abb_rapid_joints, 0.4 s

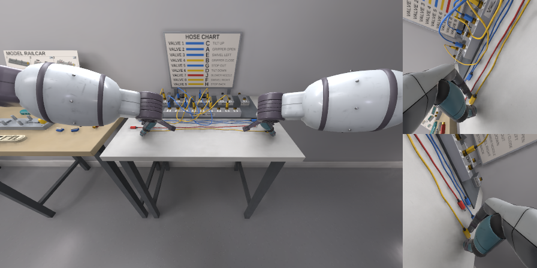R joints 145 52 -122 117 42 -83 64, 759 -332 872, 4 -57 -82, 100 -1 6, 9, tips 21 37 153, 23 79 155, 9 54 93. L joints 145 45 -122 116 45 -85 68, 761 273 873, 5 57 -82, -100 0 -5, 9, tips 22 -37 153, 23 -79 155, 9 -54 93. Torso joints 312. Base. Head 0 40. Camera 254 0 1271, 77 0 -64, 0 -100 0
T_ROB_R: MoveAbsJ [144.5,51.7,-122.3,116.9,42.1,-83.3,63.7], vmax, fine, tool0;
T_ROB_R: g_MoveTo 8.7;
T_ROB_R: Set_thumb [21.1,37.4,152.9];
T_ROB_R: Set_index [23.3,78.8,154.7];
T_ROB_R: Set_middle [8.7,54.1,93.1];
T_ROB_L: MoveAbsJ [144.9,44.6,-122.5,116.3,45.3,-85.2,67.8], vmax, fine, tool0;
T_ROB_L: g_MoveTo 8.9;
T_ROB_L: Set_thumb [21.5,-37.2,153.4];
T_ROB_L: Set_index [23.4,-78.9,155.0];
T_ROB_L: Set_middle [8.8,-54.2,93.3];
Set_torso [311.7];
Set_base [0.0,0.0,0.0];
Set_head [0.0,40.0];

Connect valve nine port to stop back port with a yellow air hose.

T_ROB_R: MoveAbsJ [144.1,52.0,-122.4,117.5,41.6,-83.5,64.1], vmax, fine, tool0;
T_ROB_R: g_MoveTo 8.8;
T_ROB_R: Set_thumb [21.8,36.7,153.0];
T_ROB_R: Set_index [23.4,79.3,154.3];
T_ROB_R: Set_middle [8.7,54.1,93.2];
T_ROB_L: MoveAbsJ [144.5,44.8,-122.5,116.9,45.0,-85.5,68.3], vmax, fine, tool0;
T_ROB_L: Set_thumb [21.2,-36.7,153.5];
T_ROB_L: Set_index [23.3,-78.4,154.8];
T_ROB_L: Set_middle [8.8,-54.3,93.5];
